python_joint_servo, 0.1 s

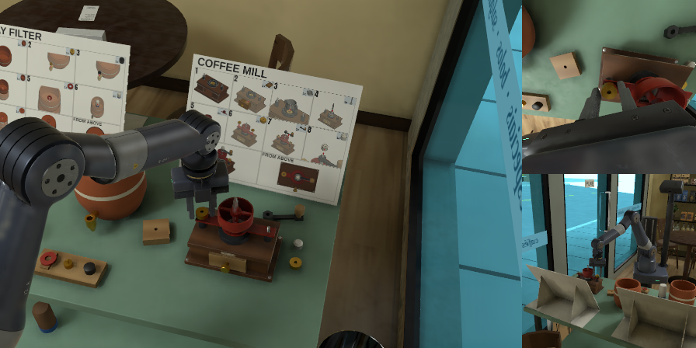R joints 43 42 69 0 69 129, 443 -358 119, 0 0 -100, 13 -99 0, 33. Torso joints 426. Base. Camera -310 -381 995, 70 -9 -71, -9 -100 4
arm.servo_j([0.753, 0.734, 1.205, 0.000, 1.206, 2.259])
arm.gripper.move(0.033)
torso.move(0.426)
base.move(0.000, 0.000, 0.000)

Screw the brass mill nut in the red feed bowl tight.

arm.servo_j([0.753, 0.733, 1.205, -0.002, 1.207, 1.789])
